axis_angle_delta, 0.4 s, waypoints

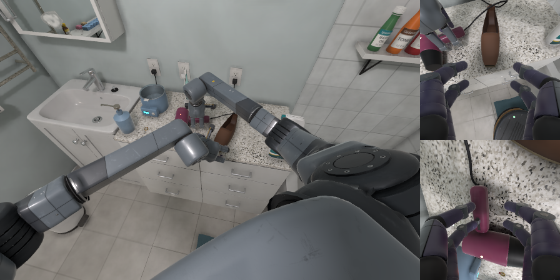R 751 -385 55, 25 -18 -95, -78 54 -31, 57, tips 22 -38 176, 22 38 176, -22 38 175, -22 -38 175. L 503 -307 135, 38 -53 -75, -86 -50 -9, 92, tips 22 56 176, 22 -55 176, -22 -56 176, -22 56 176. Camera 113 -41 772, 52 -34 -78, -55 -84 0

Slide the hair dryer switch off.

right position: 0.7 1.2 -0.7; rotation: 0.79 0.62 -0.04 0.4; gripper: 5.7; index: 0.0 0.0 0.0; middle: 0.0 0.0 0.0; ring: 0.0 0.0 0.1
left position: 0.0 -0.1 0.0; gripper: 9.2; thumb: 0.0 0.0 0.0; index: 0.0 0.0 0.0; middle: 0.0 0.0 0.0; ring: 0.0 0.0 0.0
